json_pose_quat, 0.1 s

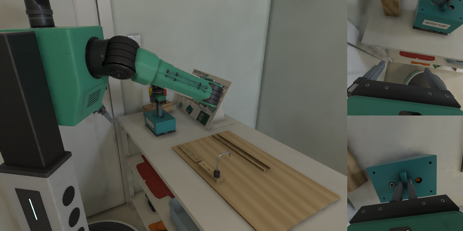R 530 -236 99, 0 0 -100, -78 -62 0, 13. L 450 35 96, 33 -41 -85, -78 -62 0, 110. Base. Camera -644 -571 610, 90 19 -40, 20 -98 -3
{"right": {"position": [0.530, -0.236, 0.099], "rotation": [0.001, -0.900, 0.436, 0.002], "gripper": 0.013}, "left": {"position": [0.450, 0.035, 0.096], "rotation": [0.116, 0.867, -0.417, 0.247], "gripper": 0.110}, "base": [0.000, 0.000, 0.000]}

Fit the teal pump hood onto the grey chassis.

{"right": {"position": [0.531, -0.236, 0.094], "gripper": 0.000}}
